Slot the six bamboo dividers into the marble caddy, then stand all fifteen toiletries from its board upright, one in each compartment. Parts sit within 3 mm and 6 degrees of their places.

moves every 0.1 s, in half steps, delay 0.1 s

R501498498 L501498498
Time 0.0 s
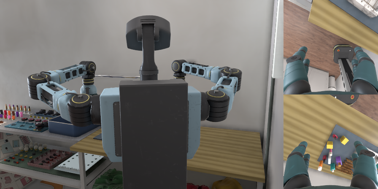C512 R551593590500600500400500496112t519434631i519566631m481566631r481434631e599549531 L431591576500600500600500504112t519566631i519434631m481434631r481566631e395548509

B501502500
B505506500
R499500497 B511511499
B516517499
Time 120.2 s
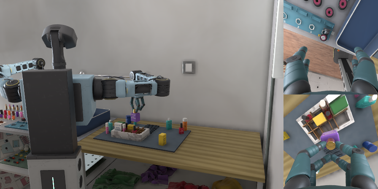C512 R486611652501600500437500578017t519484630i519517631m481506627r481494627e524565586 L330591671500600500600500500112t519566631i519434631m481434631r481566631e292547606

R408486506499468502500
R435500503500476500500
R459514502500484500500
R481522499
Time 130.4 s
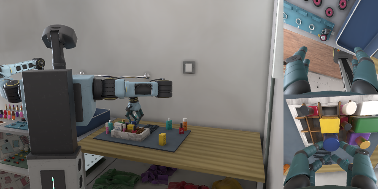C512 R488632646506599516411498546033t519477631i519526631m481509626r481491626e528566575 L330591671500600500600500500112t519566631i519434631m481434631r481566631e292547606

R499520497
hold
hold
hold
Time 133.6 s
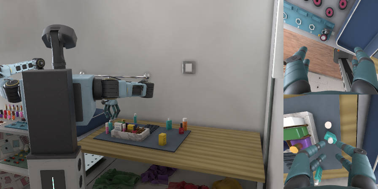C512 R448627663500600500415500552026t519479631i519521631m481520631r481479631e505573612 L330591671500600500600500500112t519566631i519434631m481434631r481566631e292547606

R501530498
R501524498t500505500i500494500m500495500r500506500
R501516498i500489500m500490500r500510500
R501508498t500506500i500495500m500495500r500505500
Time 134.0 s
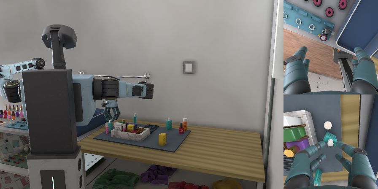C512 R448631663500600500415500552024t519480631i519520631m481520631r481480631e505575612 L330591671500600500600500500112t519566631i519434631m481434631r481566631e292547606

Rt500506500i500495500m500495500r500505500
Rt500501500i500498500m500499500r500502500
Rt500504498i500492497m500493497r500508497
Rt500508496i500485494m500488495r500512495
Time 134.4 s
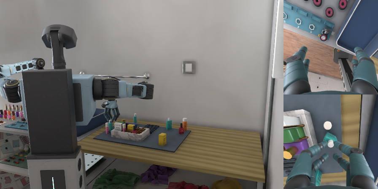C512 R448632663500600500415500552012t519486632i519514631m481513631r481488631e505575612 L330591671500600500600500500112t519566631i519434631m481434631r481566631e292547606

Rt500510495i500483492m500486493r500514493
R501496498m500490495r500510495
R501484498t500510496m500491496r500509496
R501466498i500484493
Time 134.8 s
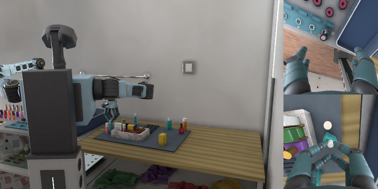C512 R448632663500600500415500552009t519487630i519512631m481506628r481494628e505575612 L330591671500600500600500500112t519566631i519434631m481434631r481566631e292547606

R501434498e503472503
R503408497499502502500e502462505
R512394492499510502500e506456502
R523400485500518500500
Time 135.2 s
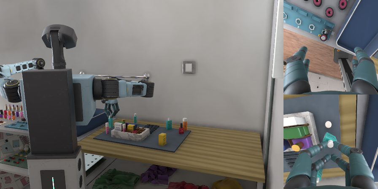C512 R448620663500600500415500553009t519487630i519512631m481506628r481494628e506569612 L330591671500600500600500500112t519566631i519434631m481434631r481566631e292547606

R540422479498530499500
R556448470498542499500
R579470459498562499500
R600482450500578500500
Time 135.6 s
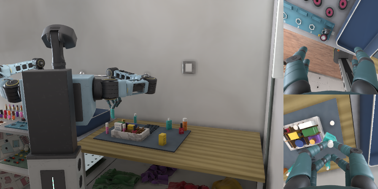C512 R456607659500600500428500569009t519487630i519512631m481506628r481494628e513565606 L330591671500600500600500500112t519566631i519434631m481434631r481566631e292547606

R609488443500586500500
R607494442498584499500
R593508452498572499500
R572522463498558499500
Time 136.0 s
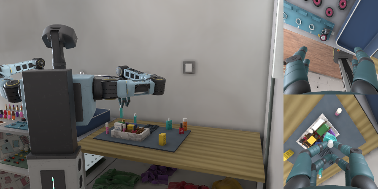C512 R475605650500600501471499596009t519487630i519512631m481506628r481494628e523564589 L330591671500600500600500500112t519566631i519434631m481434631r481566631e292547606

R545544476498536499500
R522556487498518499500
R507552494
R501536496
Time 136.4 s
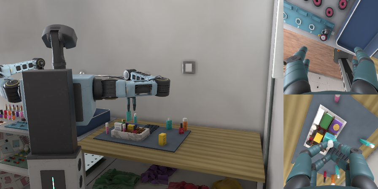C512 R483613646500600500492500600009t519487630i519512631m481506628r481494628e526565583 L330591671500600500600500500112t519566631i519434631m481434631r481566631e292547606

R499518497
R499508497
hold
hold
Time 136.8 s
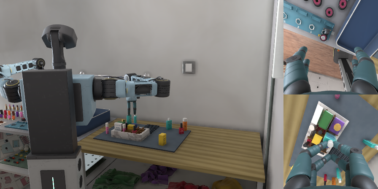C512 R483617646500600500492500600009t519487630i519512631m481506628r481494628e526566583 L330591671500600500600500500112t519566631i519434631m481434631r481566631e292547606

hold
R500506500504500500500
R498514499506502500500
R499520497
R499522497
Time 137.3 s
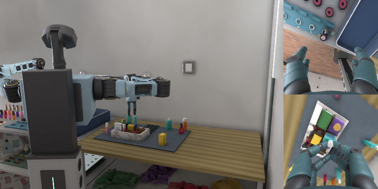C512 R482618646500600501493499600009t519487630i519512631m481506628r481494628e526566582 L330591671500600500600500500112t519566631i519434631m481434631r481566631e292547606

R501526498
R501532498
R501536498
R499536497
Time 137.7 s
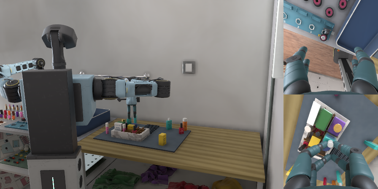C512 R483623646500600502493498600009t519487630i519512631m481506628r481494628e526567582 L330591671500600500600500500112t519566631i519434631m481434631r481566631e292547606

R499528497
R499518497
hold
R499502497
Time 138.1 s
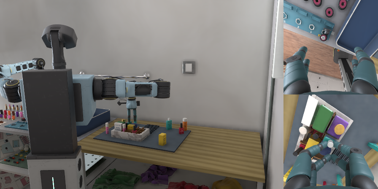C512 R482629646500600502493498600009t519487630i519512631m481506628r481494628e526568582 L330591671500600500600500500112t519566631i519434631m481434631r481566631e292547606

Rt500509497i500483492m500491496
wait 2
Rt500505499i500491497m500495498r500505498
R501498498t500500499i500501500m500500499r500501500
Rt500498500i500502500m500502500r500498500
Rt500496500i500504500m500504500r500496500
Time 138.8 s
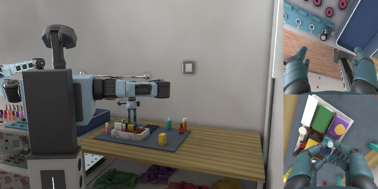C512 R482629646500600502493498600013t519485630i519514631m481508628r481493629e526568582 L330591671500600500600500500112t519566631i519434631m481434631r481566631e292547606

Rt500496500r500496500
R499496497i500503500m500504500r500495500
R499484497t500499500i500503500m500506501r500493501
R501472496m500507502r500493502
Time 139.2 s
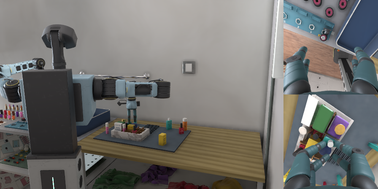C512 R482629646500600502493498600019t519481630i519517631m481511629r481489629e526568582 L330591671500600500600500500112t519566631i519434631m481434631r481566631e292547606

R515460484500506500500m500506502r500494502
R532458467500512500500t500494500i500507500m500510501r500490501
R559468439498522499500t500485501i500515500m500517501r500483501
R583482416498532499500
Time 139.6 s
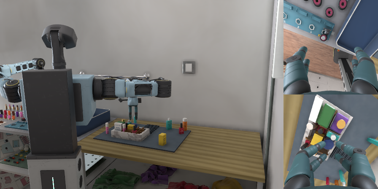C512 R488621641500600502500498600033t519475631i519524631m481523631r481476631e528564574 L330591671500600500600500500112t519566631i519434631m481434631r481566631e292547606

R597492400498538499500r500490500
R604496394498542499500e496462357
R605500392497542501500
R605500392497542501500
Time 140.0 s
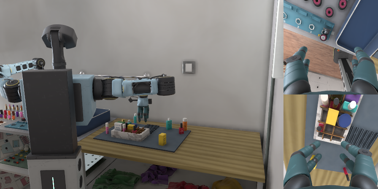C512 R506620623500600502524498597050t519467631i519533631m481533631r481467631e528557549 L330591671500600500600500500112t519566631i519434631m481434631r481566631e292547606

R605500392497542501500
R601502395498542499500
R593510407498538499500e458484418
R579520421498532499500e466492442
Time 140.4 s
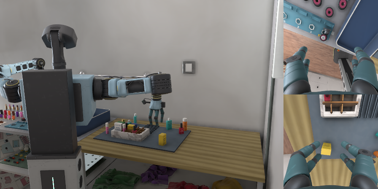C512 R524621605500600501548499588050t519467631i519533631m481533631r481467631e520552529 L330591671500600500600500500112t519566631i519434631m481434631r481566631e292547606

R553536445498520499500e480498467
R532548467498512499500
R513546483
R505534493498502499500
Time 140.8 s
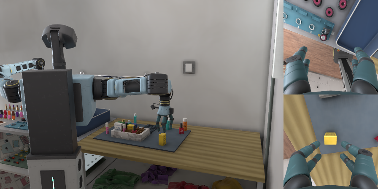C512 R532629597500600501557500582050t519467631i519533631m481533631r481467631e517551525 L330591671500600500600500500112t519566631i519434631m481434631r481566631e292547606

R499518497
hold
hold
hold
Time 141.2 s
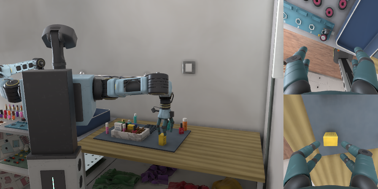C512 R532631597500600500557500582050t519467631i519533631m481533631r481467631e518551526 L330591671500600500600500500112t519566631i519434631m481434631r481566631e292547606

R499508497
R499518497
R499526497
R501530498
R501526498
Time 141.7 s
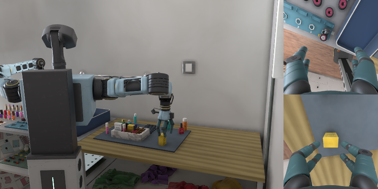C512 R532635597500600500557500582050t519467631i519533631m481533631r481467631e519552527 L330591671500600500600500500112t519566631i519434631m481434631r481566631e292547606

R498518499t500506500i500494500m500494500r500506500
R498510499t500512500i500488500m500488500r500512500
Rt500513500i500488500m500488500r500512500
Rt500513500i500488500m500488500r500512500
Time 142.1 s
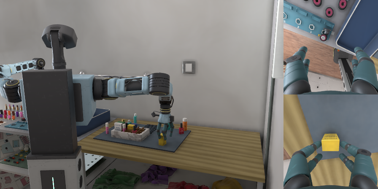C512 R532638597500600500557500582037t519474632i519527631m481526631r481474631e519552528 L330591671500600500600500500112t519566631i519434631m481434631r481566631e292547606

R499500497t500503499i500496499m500499499r500502499
Rt500505497i500490497m500496498r500504498
Rt500509496i500485495m500493497r500507497
Ri500484495m500492497r500508497
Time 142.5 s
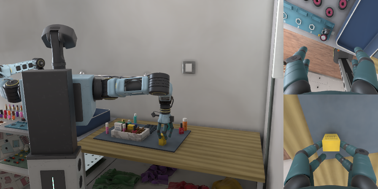C512 R532638597500600500557500582036t519475632i519527632m481520630r481480630e519552528 L330591671500600500600500500112t519566631i519434631m481434631r481566631e292547606

R499498497i500485496
R498488499i500486496
R495476502
R482466519500498500500
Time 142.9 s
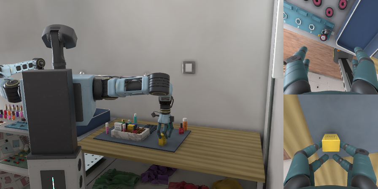C512 R532637597500600500557500582035t519475631i519526631m481512628r481487628e519552528 L330591671500600500600500500112t519566631i519434631m481434631r481566631e292547606

R464458540500496500500e512508519
R441452566500492500500e523514541
R425448585500490500500e533522561
R417448597500488500500
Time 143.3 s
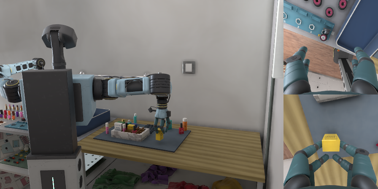C512 R526631603500600500555500584035t519475631i519526631m481512627r481488628e521553531 L330591671500600500600500500112t519566631i519434631m481434631r481566631e292547606

R411448599500488500500
R413452595502488501500
R419458589502488501500
R430468578502490501500
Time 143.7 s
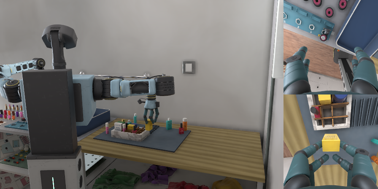C512 R509621623500600500548500588035t519475631i519526631m481512627r481488628e528558552 L330591671500600500600500500112t519566631i519434631m481434631r481566631e292547606

R442478564502492501500
R460498545
R475512527
R488520510500498500500
